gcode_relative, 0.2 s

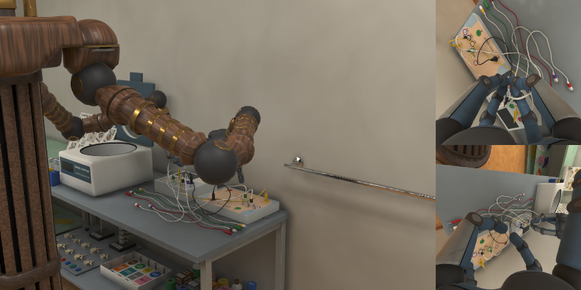R 516 -254 271, 0 71 -71, 72 49 49, 12, tips 0 -16 163, 146 0 157, 0 16 163, -146 0 157. L 639 6 210, 17 -33 -93, -98 -16 -12, 5, tips 0 12 178, 11 -1 178, 0 -13 178, -14 0 178. Base. Camera -650 -1413 755, 71 66 -24, 68 -73 -1

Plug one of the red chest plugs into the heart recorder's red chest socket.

T1 G91 G1 X0.1 Y2.9 Z0.3 A-0.1 B-0.6 C0.3 S12.2
T2 G91 G1 X23.5 Y59.2 Z-4.0 A4.0 B3.6 C9.1 S0.0
